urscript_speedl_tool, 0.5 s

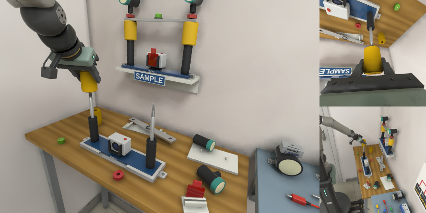R -224 136 531, 7 73 68, -100 0 10, 49. Base. Camera 394, 3 38 92, 100 -7 0

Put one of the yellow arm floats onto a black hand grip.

speedl(in_tool([0.072, 0.001, 0.078, 0.00, 0.00, 0.00]), a=5)
rq_move(153)
set_base([0.000, 0.000, 0.000])
